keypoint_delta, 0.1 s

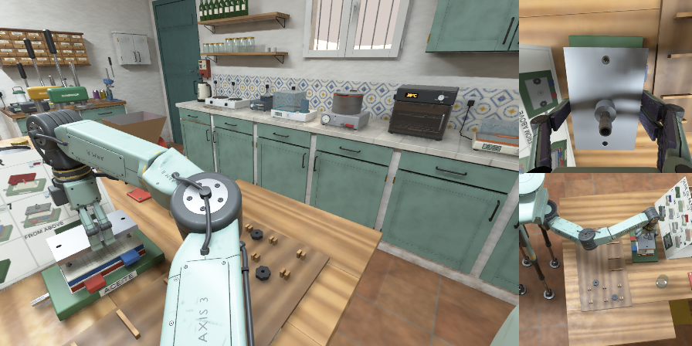R -385 369 457, 0 100 0, 75 0 -66, 100. Base. Camera 1368, 0 43 90, 100 0 0

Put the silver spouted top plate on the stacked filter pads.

R501497500507500494492501506 B500500500
